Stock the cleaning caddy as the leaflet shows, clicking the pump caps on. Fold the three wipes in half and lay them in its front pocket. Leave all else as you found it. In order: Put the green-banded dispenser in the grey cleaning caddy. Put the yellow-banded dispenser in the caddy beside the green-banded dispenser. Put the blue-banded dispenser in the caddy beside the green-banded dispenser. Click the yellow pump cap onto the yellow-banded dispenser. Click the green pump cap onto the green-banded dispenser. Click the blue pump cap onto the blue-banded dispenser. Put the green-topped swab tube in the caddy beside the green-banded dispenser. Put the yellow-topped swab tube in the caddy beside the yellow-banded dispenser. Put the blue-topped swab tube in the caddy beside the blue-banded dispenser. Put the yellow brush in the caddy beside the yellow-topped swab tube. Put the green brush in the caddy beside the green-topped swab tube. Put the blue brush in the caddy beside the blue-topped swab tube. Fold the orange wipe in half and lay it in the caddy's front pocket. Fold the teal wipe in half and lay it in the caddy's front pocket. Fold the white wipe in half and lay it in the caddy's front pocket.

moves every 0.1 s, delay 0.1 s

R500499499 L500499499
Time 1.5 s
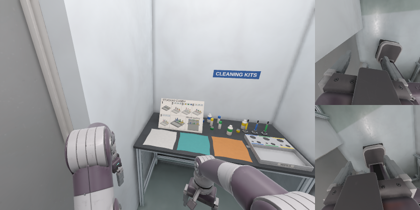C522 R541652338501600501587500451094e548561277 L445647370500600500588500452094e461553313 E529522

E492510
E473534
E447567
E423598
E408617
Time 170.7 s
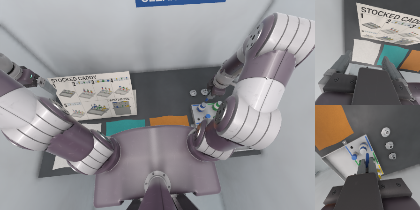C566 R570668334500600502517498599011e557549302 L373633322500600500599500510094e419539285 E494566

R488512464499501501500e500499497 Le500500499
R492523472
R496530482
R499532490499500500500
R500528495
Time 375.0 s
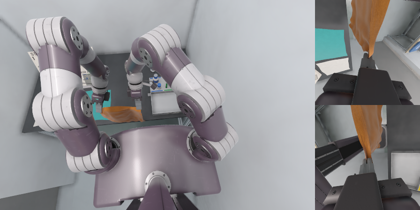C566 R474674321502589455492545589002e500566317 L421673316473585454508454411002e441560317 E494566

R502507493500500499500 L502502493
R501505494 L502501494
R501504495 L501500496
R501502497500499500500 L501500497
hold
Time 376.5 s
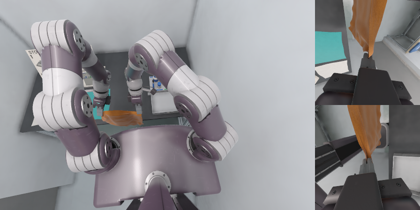C566 R475680318504589455492546589002e497570317 L421676313473584453508454412002e441562318 E494566

R501509499e500510500 L501508499e500509500
R501508499e500509500 L501508500e500509500
R501508499e500508500 L501508499e500509501
R501507499e500508500 L501507499e500508500
R501507499e500508500 L501507499e500508500
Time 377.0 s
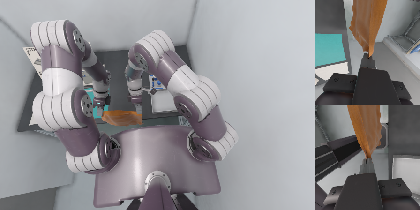C566 R475681318504589455492546589002e497570317 L421676313473584453508454412002e441562318 E494566

R501508499e500508500 L501507499e500508500
R501508499e500509500 L501507499e500508501
R501507499e500508500 L501507499e500509501
R501506499e501507500 L501506499e500508500
R501507499e500508500 L501507499e500508500
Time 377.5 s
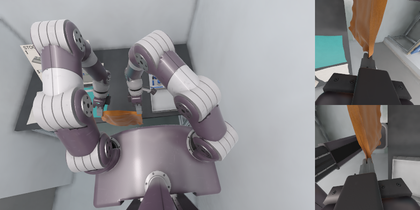C566 R475681318504589455492546589002e497570317 L421676313473584453508454412002e441562318 E494566

R501507499e500508500 L501507499e500509500
R501508499e500508500 L501507499e500509500
R501508499e500509500 L501508499e500509500
R501508499e500509500 L501508499e500510501
R501507499e501508500 L501507499e500508500
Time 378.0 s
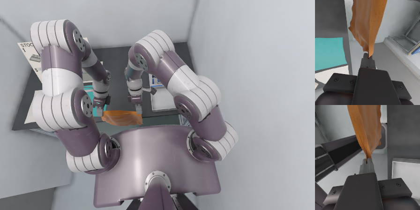C566 R475680318504589455492546589002e497570317 L421676313473584454508454412002e441562318 E494566

Re502505499 Le501505498
Re502502499 Le501502497
hold
Re500501500 Le500501501
R501500500
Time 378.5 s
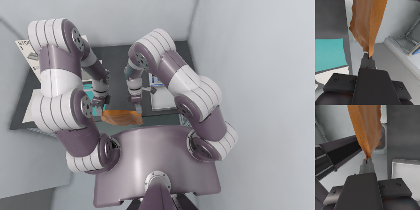C566 R475679318504589455492546589002e498569317 L421675313473584454508454412002e441560317 E494566

hold
hold
hold
hold
R501501500 L501501501
R501503503501500500500 L501503504501499500500
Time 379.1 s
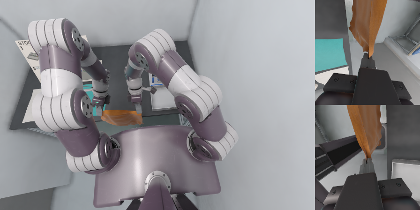C566 R475679318504589455492546589002e498569317 L421675313473584454508454412002e441560317 E494566

R500506505 L500506507
R500508506501500500500 L500508509501500500500
R500510509502500500500 L500509511501500500500
R500512511 L500511513502500500500
R500515512502500501500 L499514516
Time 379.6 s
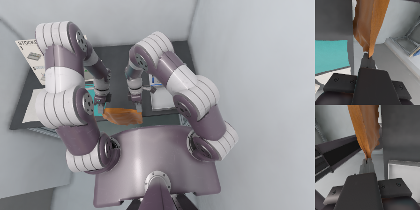C566 R474683322504590456492544589002e497572319 L421679318474585454509455411002e440564320 E494566

R499516514503500501500 L499515519502500499500
R499516516504501500500 L499515520503500499500
R499515517505502500500 L499515520504500499500
R499513518505502500500 L499514521505500499500
R498512519506503500500 L499513522505501500500
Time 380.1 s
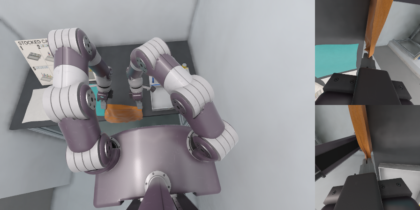C566 R473692331503592461493539592002e496580323 L420688329475587458508459409002e439573326 E494566

R498512520506503500500 L499513523505502500500
R499513520506503500500 L499512523505502499500
R499513520506503500500 L499512523505501499500
R498512519506503500500 L499513522506501499500
R498511519506503500500 L499512522506502499500
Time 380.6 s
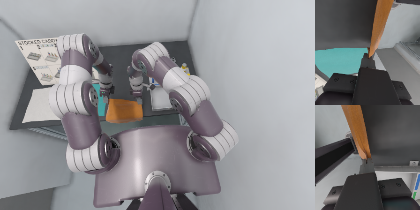C566 R472700342502596471498529596002e496587327 L418696342476591466506467406002e438580330 E494566

R499511520507503500500 L499512523505502499500
R499510521507503500500 L499511524505501499500
R498510521506503500500 L499511524505501499500
R498509521505503500500 L499510524506501499500
R498507521505503500500 L499509524506501499500
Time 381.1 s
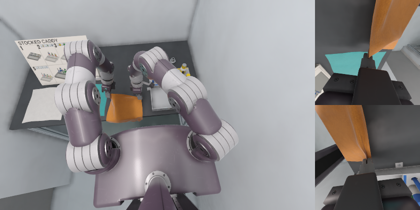C566 R471706354501598481504519598002e496594329 L417703355477594475503475403002e438588333 E494566

R498506522505503500500 L499508524506501499500
R499506522505503499500 L499508524505501499500
R499506522505503500500 L499508525505501499500
R498507522506502500500 L500508524506501499500
R498506522506502500500 L500508524506500499500
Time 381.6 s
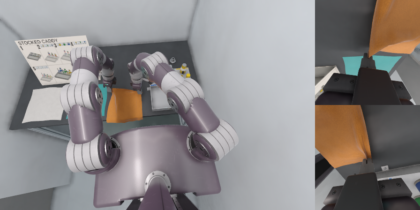C566 R470710367501599489509511599002e497602332 L416708369479596484501484401002e437597335 E494566

R499506521505503500500 L499508524505500499500
R499505519504503500500 L499507522505501499500
R499505517504502500500 L499506520505501499500
R499504514504501500500 L500505516504501500500
R500503511503501500500 L500503512503500500500
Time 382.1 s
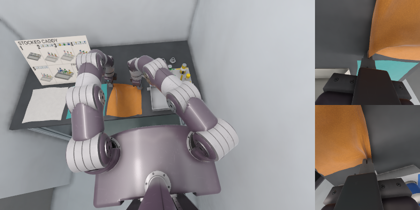C566 R468713377501600496514504599002e498612333 L416712380481598491500491400002e436606337 E494566

R500501508503501500500 L500502509503500500500
R500501505502501500500 L500501507
R500500503
L501500500
hold
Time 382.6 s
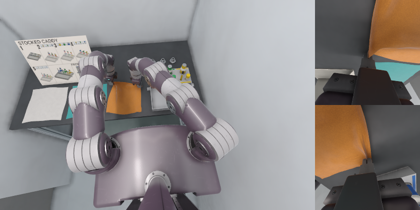C566 R468714382502600500515500599002e498617334 L415714386481598495500495400002e436611337 E494566

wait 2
R501500499500500500510 L501499500501500500510
R501501499500500500520 L501499501501500500518
R501501498 L501499503500500500500
R501501498500500500512 L500499504500500500510
L500499505
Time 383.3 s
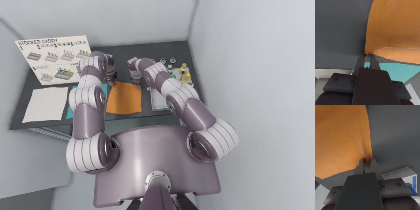C566 R468715381502600500515500599022e498618334 L415714386481598495500495400020e436611337 E494566

R501499499500500500510 L500498506500500500508
L501497507
R501499499501500500506 L501497507500500500506
R501498499 L500497505
R502497499 L500496504
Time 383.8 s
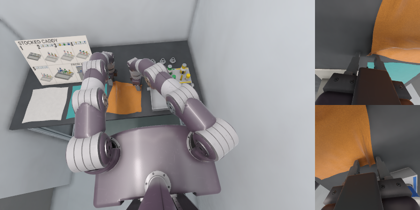C566 R468716381502600500515500599050e498618333 L415713390481598495500494400044e436617337 E494566

hold
hold
L501498499
hold
R501498498500500500495
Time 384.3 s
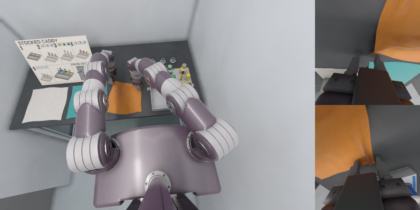C566 R468715381502600500515499599050e498617333 L415712392481598495500495400044e436618337 E494566

R500497498 L503499498
R499497497500500500490 L505498498
R498496497 L506498498
R498497496500500501492 L507499498
R498499497 L506501498
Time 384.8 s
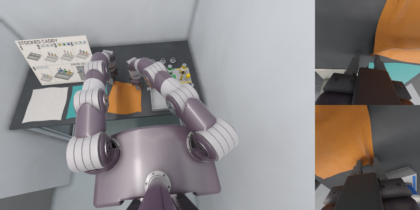C566 R467714381502600500515500599027e498617333 L416713392481598495500495400044e437617338 E494566

R498501497500500500500 L505503498
R499502498 L504503498
R500502499 L503502498
L502501499
R501500498 L502500499
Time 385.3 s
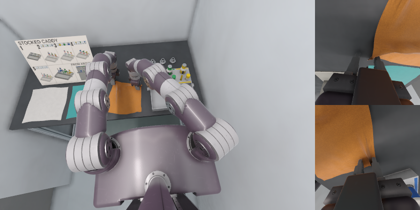C566 R466715380502600500515500599027e497618333 L418714391481598495500495400044e438618338 E494566

hold
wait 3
L501498498
hold
L500498498
hold
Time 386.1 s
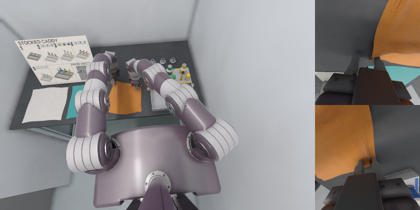C566 R466716380502600500515500599027e497618333 L418715391481598495500495400044e438618338 E494566

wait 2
R502499499
hold
R501500499 L501500498
hold
R501500499 L501500499
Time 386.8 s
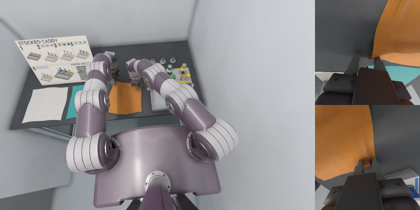C566 R466716380502600500515500599027e497618333 L418715391481598495500495400044e438618338 E494566

R501500499 L501500499
R501501498 L501500498
L500500498
R502500499 L500500499
R502501499 L501500499
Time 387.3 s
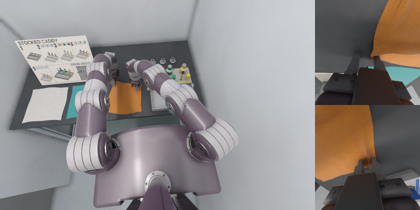C566 R466716380502600500515500599027e497619333 L418716391481598495500495400044e438619337 E494566

R501501499500500500506 L500500499
R502500500 L499501499
R502500501500500500512 L497500499
R502501502 L495500499
R501500503500500500506 L495500499
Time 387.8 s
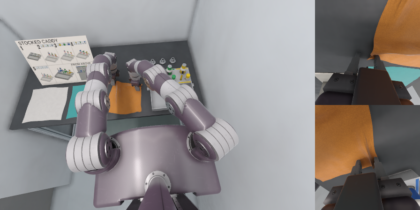C566 R466716381502600500515499599038e497620333 L417716392481598495500495400044e437620338 E494566

R501500503 L495499499
R502500503500500500506 L495499499
R502500502 L495499499
R502500502500500500507 L496499499
R502500503 L496499499
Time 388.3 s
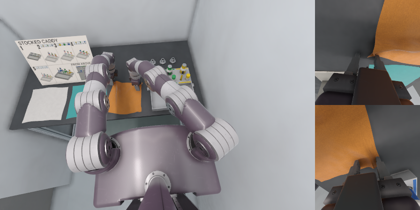C566 R466716382502600500515500599049e498622333 L415716392481598495500495400044e436621337 E494566

R502500503500500500506 L496499499
R502500502 L496500499
R503500501 L496500500
R503499500 L497499499
hold
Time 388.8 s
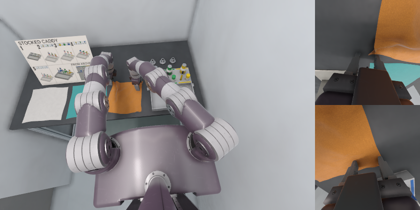C566 R466716384502600500515500599062e499625333 L412716392481598495500495400044e435623337 E494566

R502500499
hold
hold
L501497498501500499496
L502494497502499498487
L503491496502498497500
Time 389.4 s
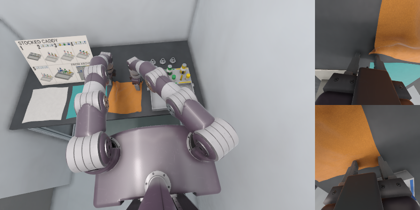C566 R467716384502600500515500599061e499625333 L412716392482598495500495400039e434622337 E494566

L505489494502498496492
L507491493502498495500
L509494493502497494492
L510496492501496494500
L510498491501497494494
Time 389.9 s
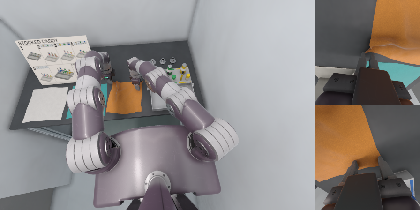C566 R467716384502600500515499599061e499625333 L415712389490600499504499400015e433610337 E494566

L510500491501497494500
L509502492501497495500
L507505495500498497500
L505508496
L504508497
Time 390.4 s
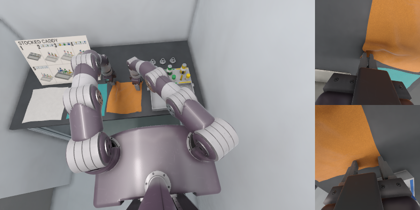C566 R467716384502600500515499599062e499625333 L419713386499600500509500400008e432607336 E494566

L503506498
hold
L501500499
hold
hold
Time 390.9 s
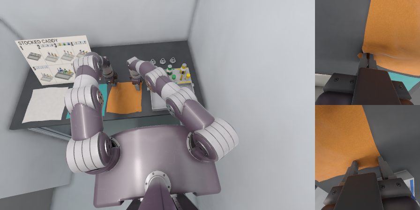C566 R467716384502600500515499599061e499625333 L420716385500600500509500400008e432609336 E494566

hold
hold
L501499500
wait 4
L500500500
hold
L501501499
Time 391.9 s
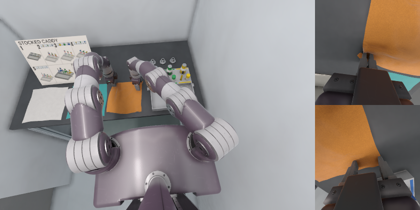C566 R467716384502600500515499599061e499625333 L420716385499600500509500400008e432610336 E494566

hold
L501501498
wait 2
L501501499500500500500
L499501499
L497501499
L496501499
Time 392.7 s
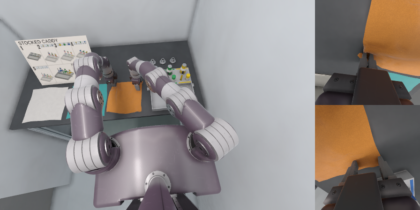C566 R467716384502600500515499599062e499625334 L419716385500600500509500400008e431610337 E494566

L495501498
L495501498
L495501499
L494501499
L494500499
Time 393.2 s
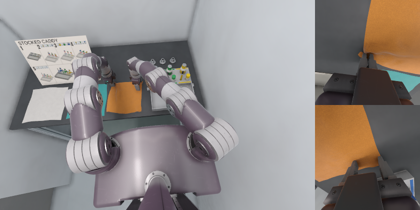C566 R467716384502600500515499599062e499625333 L417716385500600500509500400008e430611336 E494566

L494501499
L495501499
L495500499
L495500499
hold
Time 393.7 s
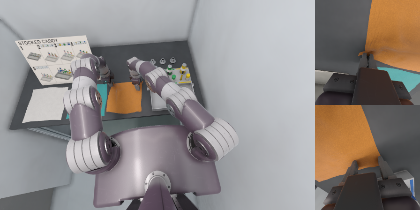C566 R467716384502600500515499599062e499625333 L414716385500600500509500400008e428612336 E494566

hold
L500500499
hold
hold
R501496498 L500497499
R501493497500500500497 L501492499500500500504
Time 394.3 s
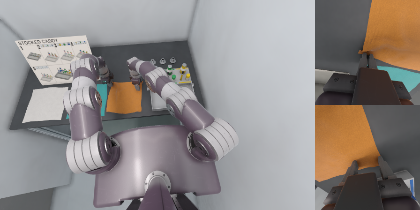C566 R467716384502600500515500599062e499625333 L413716385500600500509500400008e428612336 E494566

R501488497 L501487498
R501485496 L502483497500500500507
R500483493 L503483493
R499485489 L504485488500500500509
R498488485e494474499 L505489483
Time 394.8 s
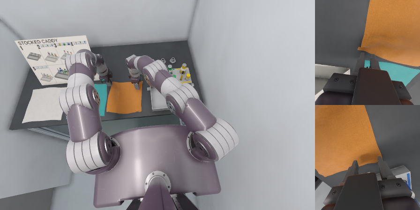C566 R466710382502600501515499599059e498615334 L414710383500600500509500400028e428604335 E494566

R498491481500500500495 L506492479500500500509
R497494480 L506494477
R497495480499498500497 L506496476500501500506
R497497479499494500500 L506498477499502500500
R497500479500491501500 L506500478499502500505
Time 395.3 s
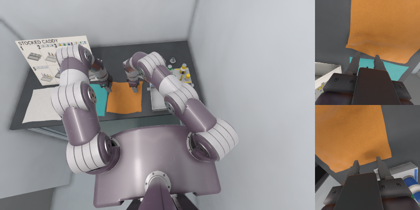C566 R464707372502600500512500599052e494602332 L417707372500600501508501400043e428593332 E494566

R498501481500491501500 L506502479499502500500
R499501484499492501500 L506502482500502500500
R499501488499494501500 L504500487500502500500
R500501491499496501497 L503500490
R500499495500498500500 L502500494
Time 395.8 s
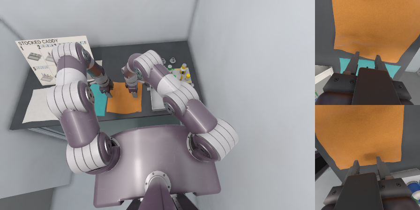C566 R462708364500600500498500600052e492598329 L419708363500600501505501400048e429589330 E494566

R501499498500499500500 L502499497500501500503
L501499499
hold
hold
hold
R501502499 L501501499
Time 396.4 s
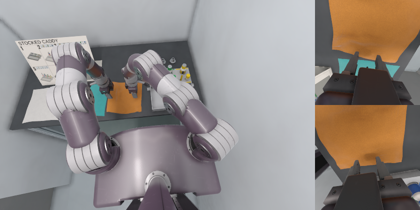C566 R462708363500600500496500600049e491597329 L419708362500600500504500400051e429589330 E494566

R501505499 L501504499
R501508499 L501508500
R501510499 L501511500
R501512499 L501511499
R501511499 L501510499
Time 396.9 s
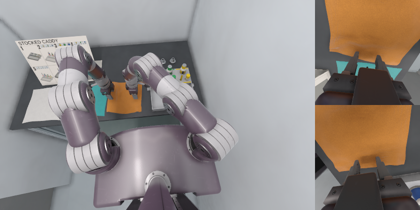C566 R462713363500600499496501600049e491601329 L419713362500600500504500400051e429592331 E494566

R501509499 L501508499
R501506499 L502506499
hold
L501500499
L501499499500500500497
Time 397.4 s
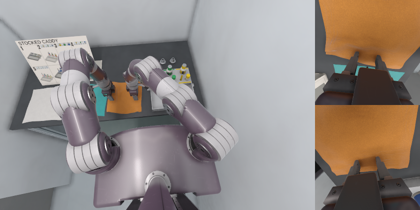C566 R462716363500600500496500600049e491605329 L419716362500600500504500400051e429596332 E494566

L501499499500499500496
hold
L501499499500500500503
hold
hold
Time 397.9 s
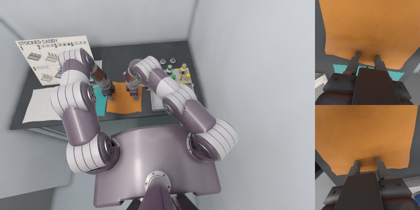C566 R462716363500600500496500600049e491605329 L419716362500600500504500400050e429596332 E494566

hold
R501500499
R501501499 L500500499
R501501500 L500501499
R501501500 L501501499
R501502499 L501502499
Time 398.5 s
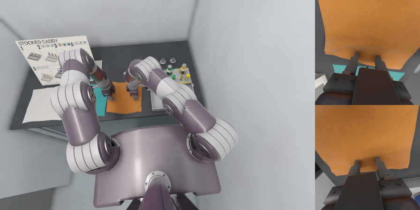C566 R462717363500600500496500600049e491605329 L419717362500600500504500400050e428597332 E494566

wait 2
R501501499 L501501499
R502501499
R504501499
R505501499
R506501499
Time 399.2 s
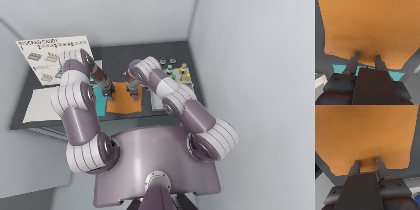C566 R463717364500600500496500600049e491605330 L419717363500600500504500400050e428597332 E494566

R507502499
R507502499
R507502499
R507502499
R506502498
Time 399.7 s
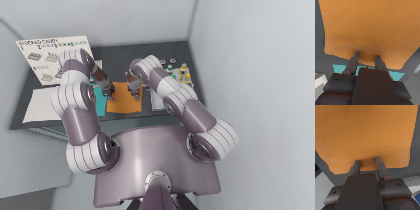C566 R464717364499600500496500600049e492604330 L419717363500600500504500400050e428597332 E494566

R505502498
hold
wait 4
L501502499
hold
R503503498499500499495 L501501499500500500494
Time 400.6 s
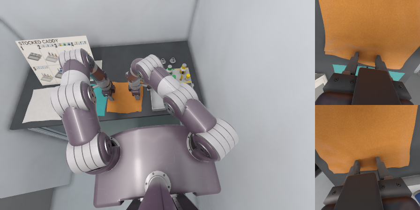C566 R465717364499600500496500600049e492604331 L419717363500600500504500400050e428597332 E494566

hold
hold
R503502497 L501502499
R503502497499500500494 L501502499500500500494
hold
R502503497499501500497 L501501499500500500497
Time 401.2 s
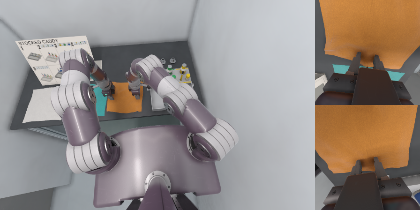C566 R465717364500600500496500600039e492604331 L419717362500600500504500400039e428597332 E494566

hold
R502502497499500500495 L501501499500500500495
L501502499
hold
hold
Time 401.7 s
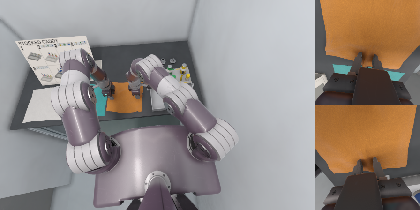C566 R465717364499600500496500600033e492604330 L419717362500600500505500400033e428597332 E494566

R502503497499500500494 L501501499500500500493
hold
R502502497500500499497
L501502499
R502502498499500500496 L501502499500500500494
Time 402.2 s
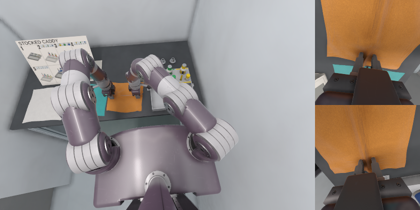C566 R466717364500600500496500600025e492604330 L419717362500600500505500400026e428597332 E494566

hold
R502503499499500500497 L501501499
hold
R502502498500500500496 L501502499500500500493
hold
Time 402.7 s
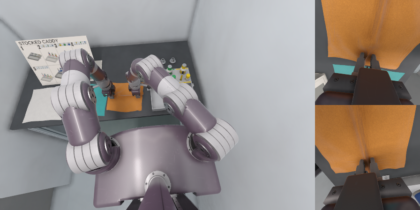C566 R466717364500600500496500600019e492604331 L419717363500600500504500400021e428597332 E494566

R502502497499500500497
hold
R501503498500501500494 L501501499500500500493
R501503498500500500494 L501501499500500500493
R501502498499500500495 L501501499500500500495
